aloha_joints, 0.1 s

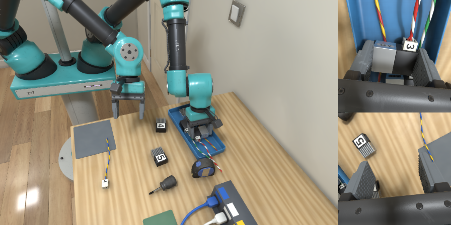R joints -51 57 90 -57 49 -76, 586 267 164, 49 -11 -86, -23 -97 -1, 68. L joints 22 34 108 -47 21 -162, 602 521 34, 25 6 -97, 3 -100 -5, 59. Camera 1074 248 652, -68 21 -70, 25 97 5
[0.392, 0.598, 1.881, -0.816, 0.366, -2.826, 0.63, -0.882, 1.000, 1.577, -0.996, 0.858, -1.326, 0.73]

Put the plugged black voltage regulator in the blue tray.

[0.395, 0.603, 1.883, -0.828, 0.359, -2.815, 0.79, -0.881, 1.000, 1.576, -0.996, 0.858, -1.327, 0.73]
